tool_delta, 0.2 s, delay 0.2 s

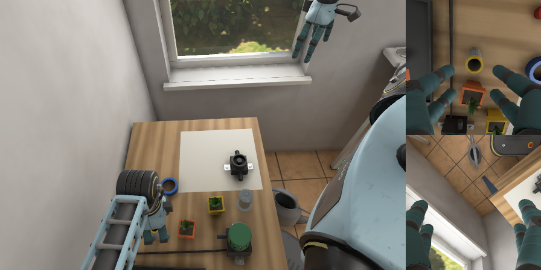R 306 441 670, 0 100 0, -63 0 -78, 112, tips 19 -66 131, 19 66 131, -19 66 131, -19 -66 131. L -143 660 216, 0 100 0, -10 0 99, 47, tips 19 32 131, 19 -31 131, -19 -31 131, -19 31 131. Base. Camera 1555, -3 79 61, 100 4 0

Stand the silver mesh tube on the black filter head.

R500500500500500500500 L500501517500500500501t500500499i500500500m500500500r500500500 B500500500
